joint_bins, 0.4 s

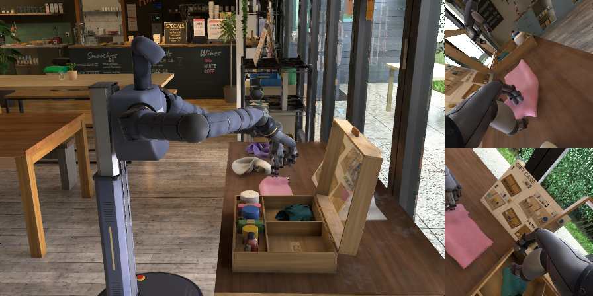R joints 102 47 -101 101 74 -56 41, 602 -168 194, 1 0 -100, 94 34 1, 26, tips 15 26 124, 24 67 126, 6 68 125, -10 40 66, -21 39 60. L joints 54 34 -51 70 99 -72 -67, 587 143 37, 1 -17 -99, -5 98 -17, 34, tips 15 -22 124, 24 -71 125, 6 -71 125, -10 -40 66, -21 -39 60. Torso joints 679. Base. Camera 470 -1740 743, -6 95 -30, 100 6 -2

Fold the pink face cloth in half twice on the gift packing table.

128 127 128 128 128 128 129 91 128 125 128 128 131 128 128 131 128 128 128 128 128 128 128 134 135 125 148 114 134 167 89 128 128 128 128 128 128 128 128 128 128 128 128 128 128 128 128 128 128 128
